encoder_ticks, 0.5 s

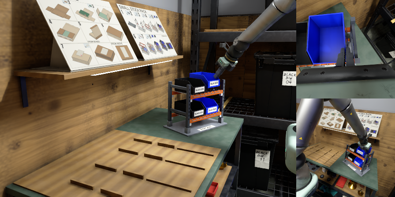R joints 65 18 28 114 7 13 -22, 497 -352 1121, 56 -27 -78, -43 -90 0, 2. Torso joints 595. Base. Camera 176 1080 1319, 45 -86 -22, -89 -46 0
2786,2254,2361,3343,2124,2195,1797,2,595,0,0,2048

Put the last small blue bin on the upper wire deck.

2777,2278,2354,3355,2119,2161,1797,0,596,0,0,2048
